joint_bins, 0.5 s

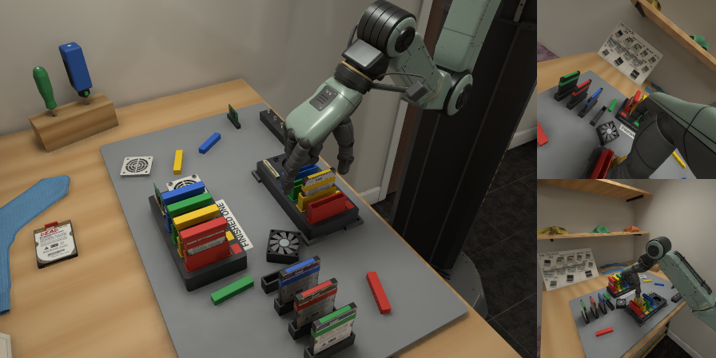R joints 7 6 128 -9 -97 12, 552 -66 162, 1 2 -100, 92 -38 0, 66, tips 19 -2 149, 19 114 150, 8 52 88, -13 49 78. Torso joints 721. Base. Camera 1049 238 649, -58 -48 -65, -64 77 0

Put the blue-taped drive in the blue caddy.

97 175 57 107 145 154 145 128 128 128 128 128 128 128 128 128 128 128 129 128 128 128 128
